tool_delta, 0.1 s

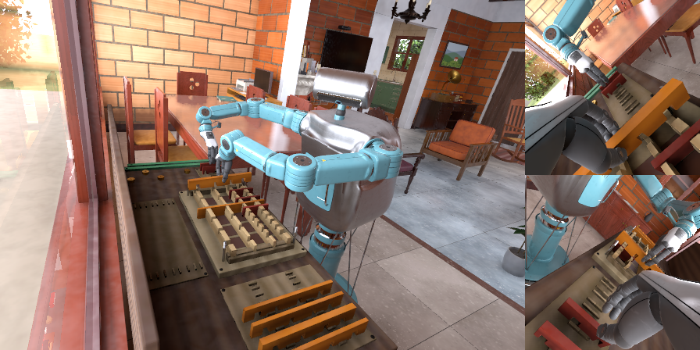R -183 529 1319, 0 100 0, 46 0 -89, 17, tips 15 31 125, 24 62 125, 7 63 126. L -98 504 1077, 0 100 1, 46 1 -89, 12, tips 15 -33 124, 23 -59 125, 6 -59 125. Base. Camera 586, 5 40 92, 99 -13 0

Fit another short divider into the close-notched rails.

R500500501500500500501t500500500i500499500m500500500 L499501500500500500488t501489497i499505499m499505497 B500500500
